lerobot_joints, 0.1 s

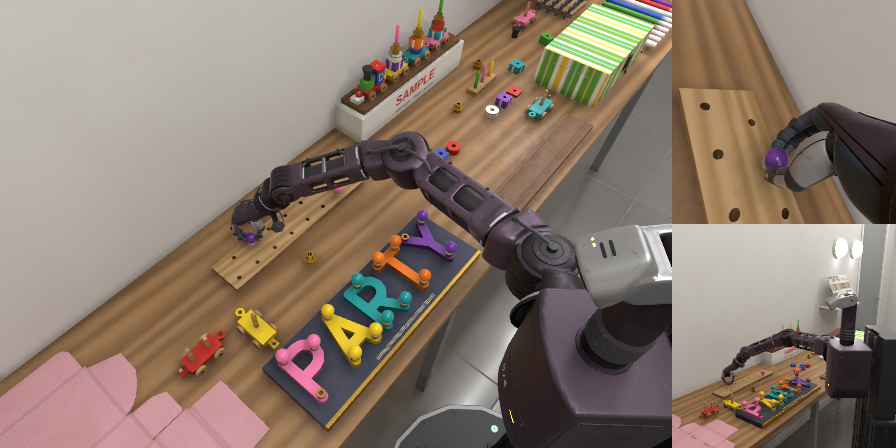R joints 88 57 -115 61 96 -30 10, 602 -424 43, 0 0 -100, 100 -6 0, 19, tips 13 21 105, 20 52 106, 5 53 106, -8 34 54, -18 33 49. Torso joints 646. Base. Camera 370 271 994, 3 -61 -79, -100 -4 -1
{"j1.pos": 88.3, "j2.pos": 57.1, "j3.pos": -114.5, "j4.pos": 61.0, "j5.pos": 96.0, "j6.pos": -29.9, "j7.pos": 9.6, "grip.pos": 24, "thumb_x.pos": 12.9, "thumb_y.pos": 21.1, "thumb_z.pos": 104.8, "index_x.pos": 20.2, "index_y.pos": 52.5, "index_z.pos": 105.6, "middle_x.pos": 5.4, "middle_y.pos": 53.1, "middle_z.pos": 105.7, "ring_x.pos": -8.1, "ring_y.pos": 33.7, "ring_z.pos": 54.1, "little_x.pos": -17.9, "little_y.pos": 32.9, "little_z.pos": 48.9, "t1.pos": 645.6, "forward.pos": 0.0, "left.pos": 0.0, "turn_left.pos": 0.0}

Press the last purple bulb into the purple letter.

{"j1.pos": 95.9, "j2.pos": 59.1, "j3.pos": -118.8, "j4.pos": 65.3, "j5.pos": 95.8, "j6.pos": -33.0, "j7.pos": 11.5, "grip.pos": 4, "thumb_x.pos": 13.7, "thumb_y.pos": 37.5, "thumb_z.pos": 100.1, "index_x.pos": 18.8, "index_y.pos": 44.4, "index_z.pos": 102.8, "middle_x.pos": 5.3, "middle_y.pos": 46.6, "middle_z.pos": 102.2, "ring_x.pos": -8.1, "ring_y.pos": 33.6, "ring_z.pos": 51.7, "little_x.pos": -16.9, "little_y.pos": 32.7, "little_z.pos": 47.0, "t1.pos": 642.4, "forward.pos": -0.1, "left.pos": -0.1, "turn_left.pos": 0.0}
